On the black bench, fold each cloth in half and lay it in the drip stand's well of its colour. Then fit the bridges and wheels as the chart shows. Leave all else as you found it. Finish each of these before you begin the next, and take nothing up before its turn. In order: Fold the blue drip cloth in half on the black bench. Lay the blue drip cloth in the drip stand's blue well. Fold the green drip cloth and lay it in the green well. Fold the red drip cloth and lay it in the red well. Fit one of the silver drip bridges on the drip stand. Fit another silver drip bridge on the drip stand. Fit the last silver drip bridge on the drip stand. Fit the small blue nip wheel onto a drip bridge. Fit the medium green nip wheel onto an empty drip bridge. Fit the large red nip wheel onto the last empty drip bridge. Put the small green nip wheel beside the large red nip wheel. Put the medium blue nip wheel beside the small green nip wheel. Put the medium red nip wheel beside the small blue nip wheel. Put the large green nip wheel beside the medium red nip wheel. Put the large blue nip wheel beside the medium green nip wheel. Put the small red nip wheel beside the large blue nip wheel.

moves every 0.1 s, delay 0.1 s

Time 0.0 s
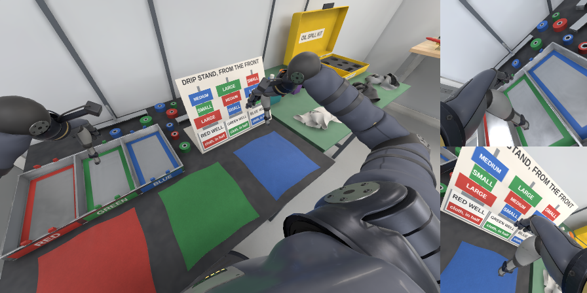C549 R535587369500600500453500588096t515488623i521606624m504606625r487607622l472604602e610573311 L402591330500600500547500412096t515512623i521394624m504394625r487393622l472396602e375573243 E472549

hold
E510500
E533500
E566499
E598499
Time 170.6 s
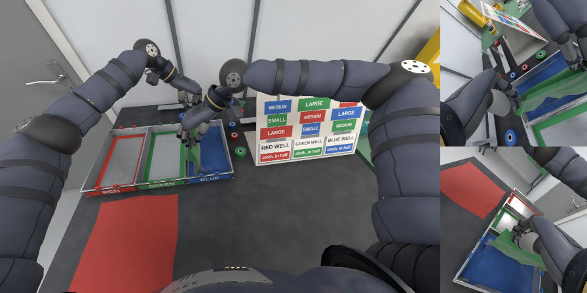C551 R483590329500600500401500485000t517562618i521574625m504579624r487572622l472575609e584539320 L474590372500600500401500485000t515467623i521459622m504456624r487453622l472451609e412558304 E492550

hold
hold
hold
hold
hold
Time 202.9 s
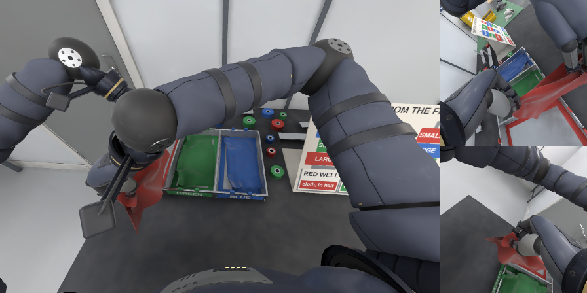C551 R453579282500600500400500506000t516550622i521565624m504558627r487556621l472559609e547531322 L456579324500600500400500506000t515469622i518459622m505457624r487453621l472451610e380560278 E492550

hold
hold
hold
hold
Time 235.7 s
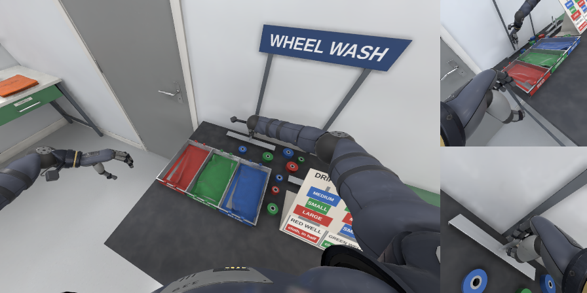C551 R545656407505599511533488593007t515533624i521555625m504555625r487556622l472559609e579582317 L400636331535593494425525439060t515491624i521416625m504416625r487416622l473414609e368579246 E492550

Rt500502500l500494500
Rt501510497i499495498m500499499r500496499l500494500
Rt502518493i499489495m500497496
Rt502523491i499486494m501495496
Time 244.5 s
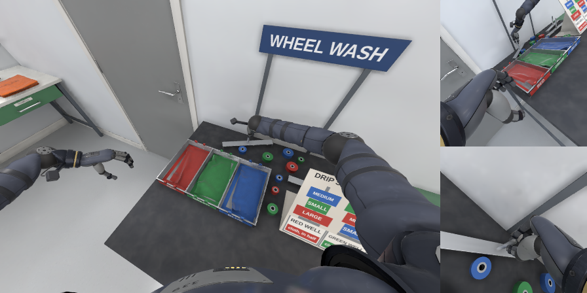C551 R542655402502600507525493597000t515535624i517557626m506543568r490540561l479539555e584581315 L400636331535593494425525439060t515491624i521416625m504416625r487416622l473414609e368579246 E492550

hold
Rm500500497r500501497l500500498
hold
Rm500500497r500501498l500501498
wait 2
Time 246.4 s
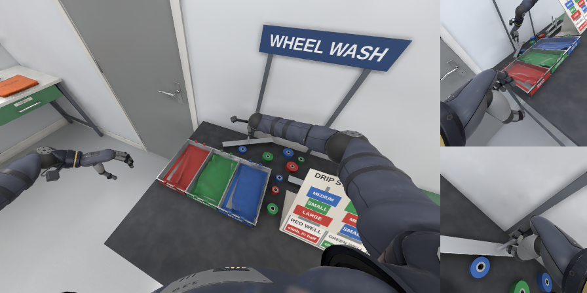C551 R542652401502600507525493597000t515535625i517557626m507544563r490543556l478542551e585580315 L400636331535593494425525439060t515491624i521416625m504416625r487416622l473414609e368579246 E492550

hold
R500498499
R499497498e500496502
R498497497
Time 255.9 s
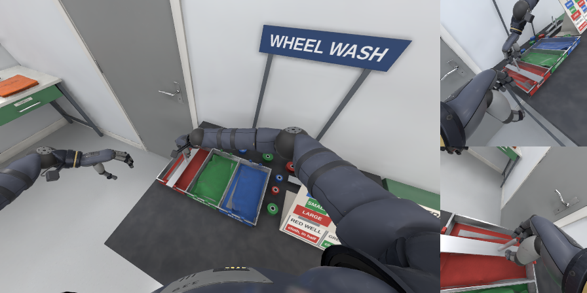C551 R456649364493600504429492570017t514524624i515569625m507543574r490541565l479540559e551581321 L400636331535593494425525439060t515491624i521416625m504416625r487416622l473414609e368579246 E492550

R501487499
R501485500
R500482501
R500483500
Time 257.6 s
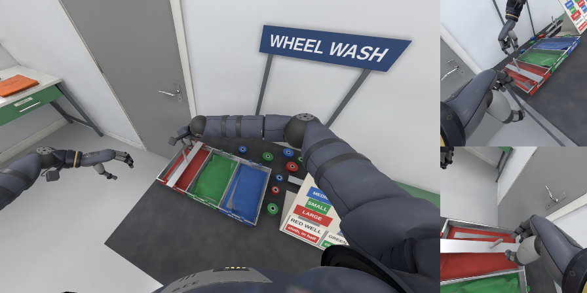C551 R465637366496600498441500581017t514524624i515569625m507543574r490540566l478539560e558570324 L400636331536593494425525439060t515491624i521416625m504416625r487416622l473414609e368579246 E492550

R558506510489532494500e522485501
R567504509490536493500e524482501
R573502507491541493500e527483499
R578499505493544492500e529483497
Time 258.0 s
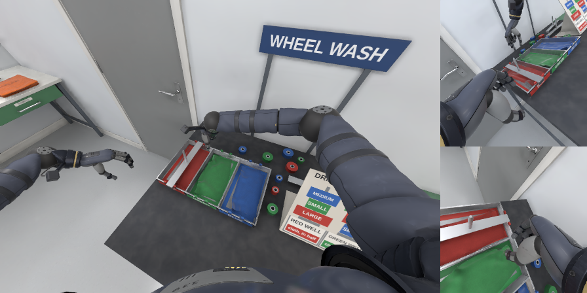C551 R492640370500599483489517598017t514524624i515569625m507543574r490540566l478539560e569564324 L400636331535593495425525439060t515491624i521416625m504416625r487416622l473414609e368579246 E492550

R582496502496546491500e528481496
R582493497498546490500e527481495
R580490493500545490500e526482494
R575488489502543489500e524485493
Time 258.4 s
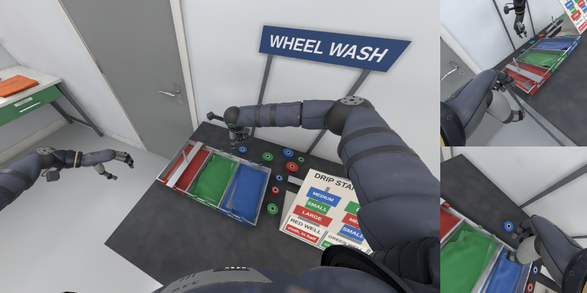C551 R527637369498598479556518581017t514524624i515569625m507543574r490540566l478539560e582556322 L400636331536593494425525439060t515491624i521416625m504416625r487416622l473414609e368580246 E492550

R568486486504539488500e522486492
R559486485504534488500e520489492
R550487485504528490500e516491493 Le500499500
R539489487504522491500e512491494
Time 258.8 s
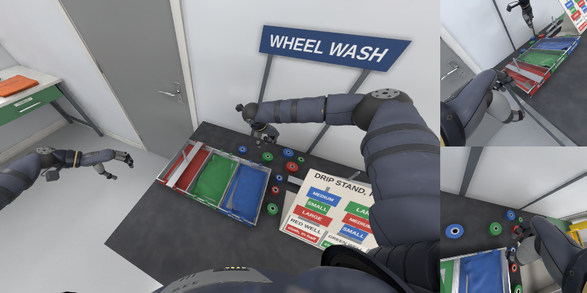C551 R555632364504599485592503539017t514524624i515569625m507543574r490540566l478539560e591551318 L400637331535593494425525439060t515491624i521416625m504416625r487416622l473414609e368580246 E492550

R527491490503516493500
R515495493501510496500
R507498497500504498500
hold
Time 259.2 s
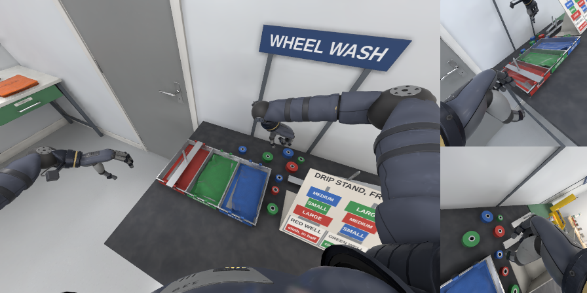C551 R566629360509599487598494519017t514524624i515569625m507543574r490540566l478539560e594549316 L400636331535593495425525439060t515491624i521416625m504416625r487416622l473414609e368579246 E492550

hold
hold
R506500496500502500500
R514500492500504500500
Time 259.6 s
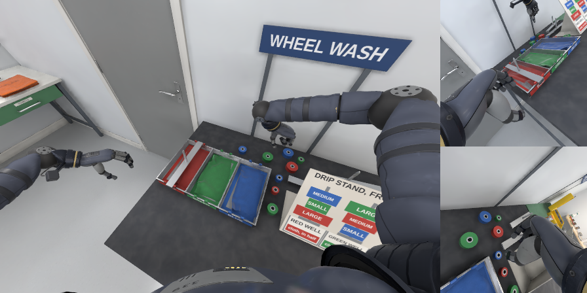C551 R567628359509599487598493518017t514524624i515569625m507543574r490540566l478539560e595549316 L400636331535593494425525439060t515491624i521416625m504416625r487416622l473414609e368579246 E492550

R523501487500506500500
R530502484499507500500
R532504482499508500500
R531505482499508500500e520499485
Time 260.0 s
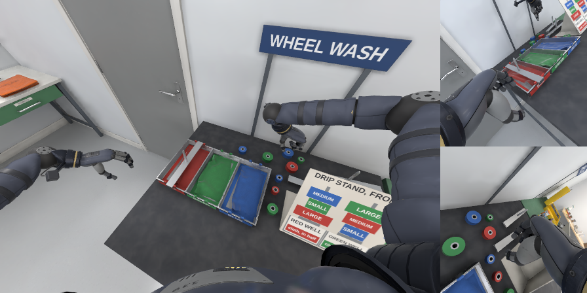C551 R579629353508599486600493507017t514524624i515569625m507543574r490540566l478539560e604550310 L400636331535593495425525439060t515491624i521416625m504416625r487416622l473414609e368579246 E492550

R530505482499508500500
R530505483499508500500
R530507483499508499500
R530508483499508499500
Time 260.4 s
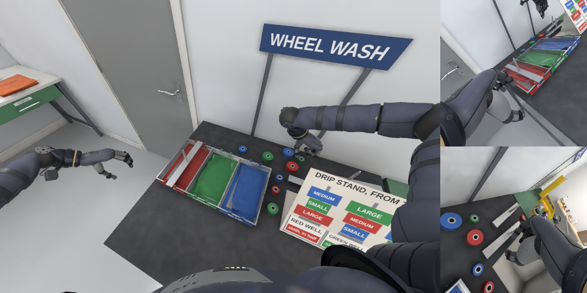C551 R592631345506598484600493495017t514524624i515569625m507543574r490540566l478539560e613550303 L400635331535593494425525439060t515491624i521416625m504416625r487416622l473414609e368579246 E492550

R529508483499508500500
R529508483500508500500
R529509482500508500500
R528509482499508500500e513501483
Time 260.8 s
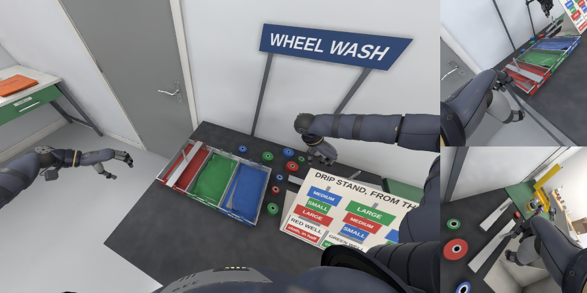C551 R605635338504598482598493483017t514524624i515569625m507543574r490540566l478539560e620552294 L400635331535593495425525439060t515491624i521416625m504416625r487416622l473414609e367579246 E492550

R527510483e512501483
R527512483e512502483
R524513484
R520511486
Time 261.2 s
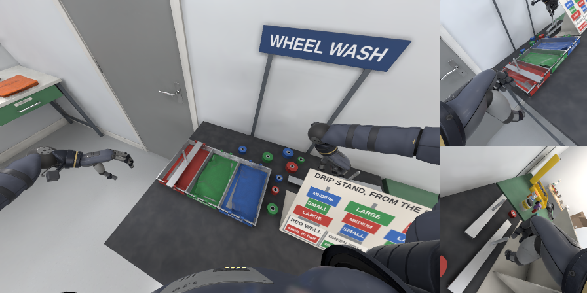C551 R615640331503598481598493479017t514524624i515569625m507543574r490540566l478539560e624553289 L400636331535593494425525439060t515491624i521416625m504416625r487416622l473414609e368579246 E492550

R515509489
R510507493
hold
R501501499
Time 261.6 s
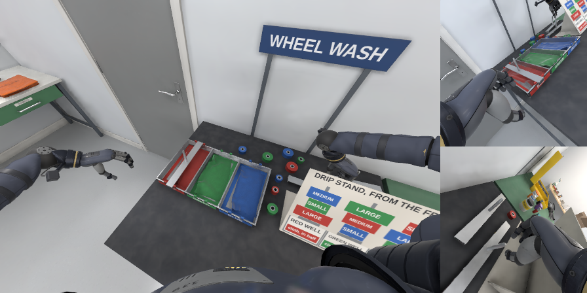C551 R621644327503598481598493479017t514524624i515569625m507543574r490540566l478539560e627554283 L400636331535593495425525439060t515491624i521416625m504416625r487416622l473414609e368579246 E492550

hold
hold
R500502500t501501500
R500505500t501505499i500496499m500500499r500500499l501501499
R500508500t501503500i500498500m499500500r500500501l501500500
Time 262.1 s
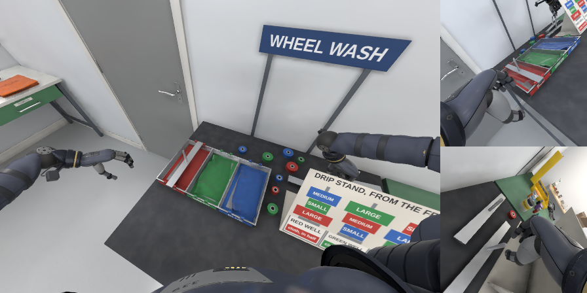C551 R621645327503598481598493479016t515525624i515569625m507543574r490540566l478539560e627554284 L400636331535593495425525439060t515491624i521416625m504416625r487416622l473414609e368579246 E492550

R500510500r500500501
R500510500t501506499i501495499m500500498r500500499l500500499
R500510500t500499500i500501500m500500501r500501500l500501500e499507501
R500511500t500504499i500496499m500500499r500500499l500500499e499508501
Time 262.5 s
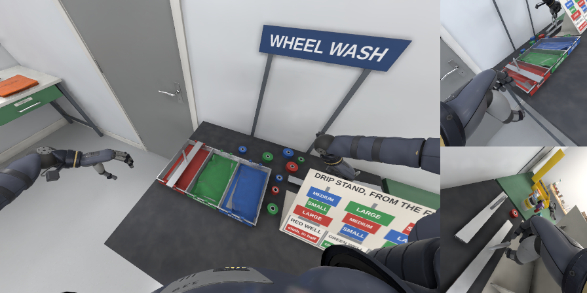C551 R621649327503598481598493479009t516530623i516565624m506543573r490540565l479539559e626556285 L400636331535593495425525439060t515491624i521416625m504416625r487416622l473414609e368579246 E492550

R500511500t499497501i499501501m500500501r500500501l500500501e498508502
R500509501t500502500i500499500
R500508500t500506499i500495499m500500498r500500498l500500498
R500506500t500499500i500501500m500500501r500500501l501500500
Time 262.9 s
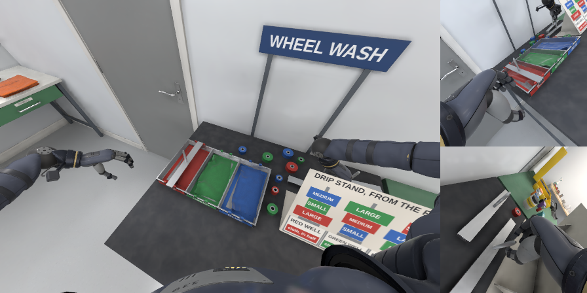C551 R621654327503598481598493479008t515531624i516565624m506543573r490540566l479539559e625559286 L400637331535593495425525439060t515491624i521416625m504416625r487416622l473414609e368579246 E492550

R500504500
R500502499r500500501l500500501
R500501499t500497501
R500500499500501500500
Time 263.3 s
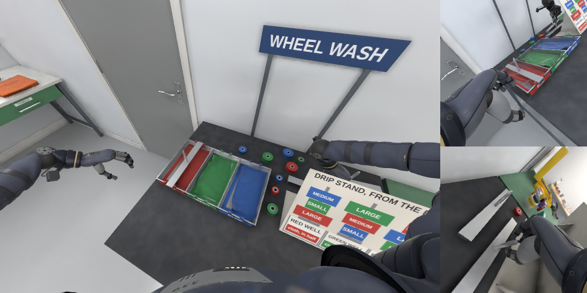C551 R621655327503598482598493479012t515528624i515567625m506543574r490540566l479539559e625560287 L400637331535593494425525439060t515491624i521416625m504416625r487416622l473414609e368579246 E492550

R500500500
hold
Rt500505500i500498501
Rt500506500i500497501
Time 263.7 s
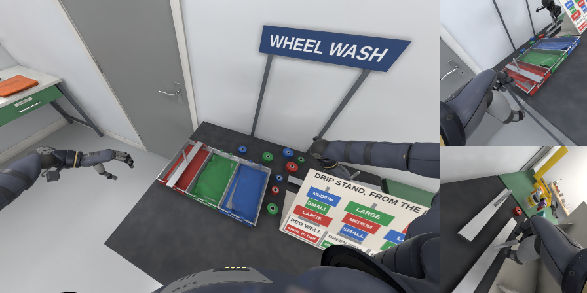C551 R621655327503598481597493479012t515528625i515567625m506543574r490540566l478539559e625560287 L400637331535593494425525439060t515491624i521416625m504416625r487416622l473414609e368579246 E492550

Rt500506500i500496500
Rt500505500i500494500
Rt500505500i500494500
Rt500505500i500495500
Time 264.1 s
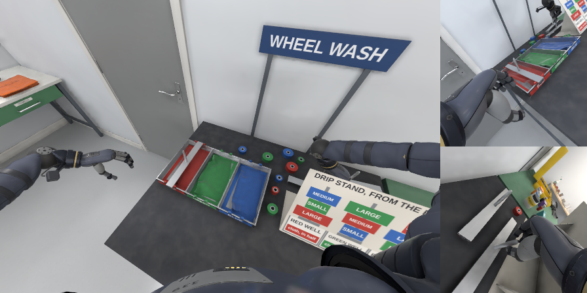C551 R621655327503598481597493479003t515534625i516561626m506543574r490540566l478539559e625560287 L400637331535593495425525439060t515491624i521416625m504416625r487416622l473414609e368579246 E492550

Rt500500499i501494500
Rt500502499
Rt500507498i501493498m500500499
Rt501512497i502490496m500500497r500500497l501500498
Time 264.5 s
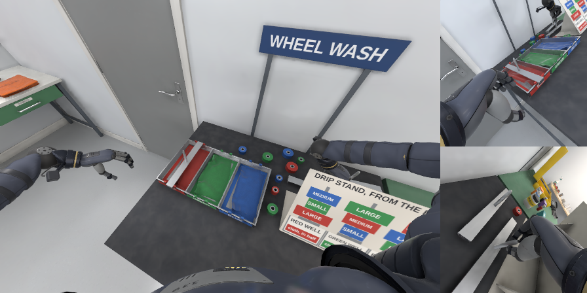C551 R621655327503598481597493479001t515535625i516558626m506543574r490540566l478539559e625560287 L400636331535593495425525439060t515491624i521416625m504416625r487416622l473414609e368579246 E492550

Rt502516495i502487494
Rm500500497r500500497l501501497
Ri502487495m500500497r500500497l501500497
Rm500500497r500500497
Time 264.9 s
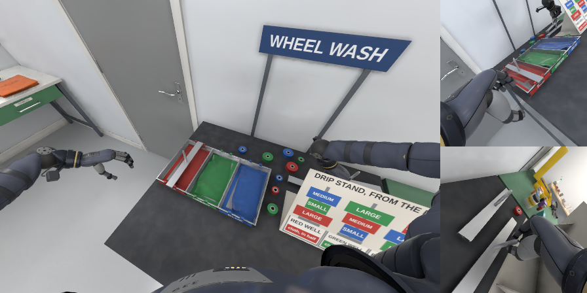C551 R621655327503598481597493479000t515537624i516558625m506543571r490540563l479540557e625560287 L400637331535593494425525439060t515491624i521416625m504416625r487416622l473414609e368579246 E492550

Rm500500497r500500497l500500498
hold
Rm500500497r500500497l500500498
hold
Rm500500497r500501498l500501498
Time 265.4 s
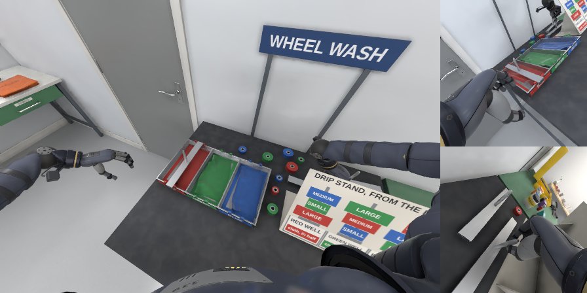C551 R621655327503598481597493479000t515537624i516558625m507543566r491540558l479539553e625560287 L400637331535593494425525439060t515491624i521416625m504416625r487416622l473414609e368579246 E492550

hold
Rm500501498r499501499l500501499
hold
R500499500m500501498r499501499l500501499
R500498500
R500497500
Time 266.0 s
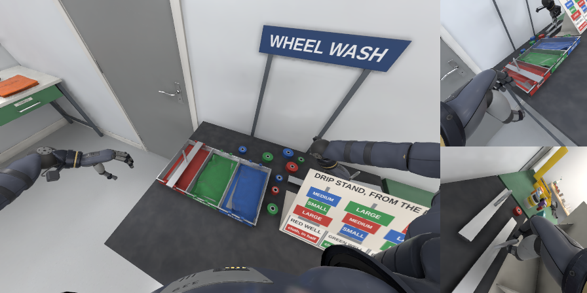C551 R621655327503598481597493479000t515537624i516558625m507545563r490541557l478541551e625560287 L400637331535593494425525439060t515491624i521416625m504416625r487416622l473414609e368579246 E492550

R500495500r500502499
R500495500
R500495500
R500495500
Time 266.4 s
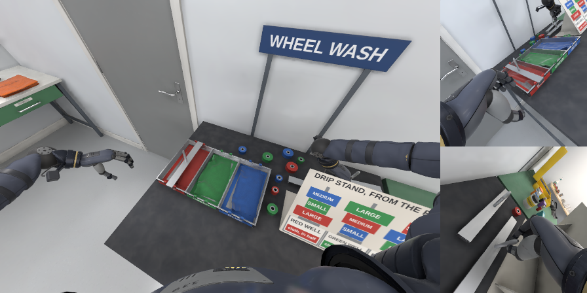C551 R621654327503598481597493479000t515537624i516558625m507545563r490543556l478542551e625559286 L400636331535593494425525439060t515491624i521416625m504416625r487416622l473414609e368579246 E492550

R500495500
R500495500
R500496500
R499497500
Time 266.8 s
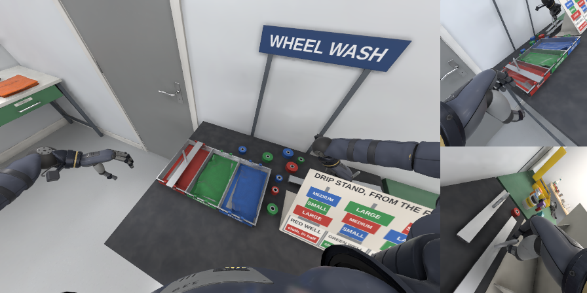C551 R621652327503598481597493479000t515537624i516558625m507545563r490543556l478542551e626559285 L400636331535593494425525439060t515491624i521416625m504416625r487416622l473414609e368579246 E492550

hold
hold
R500499499
hold
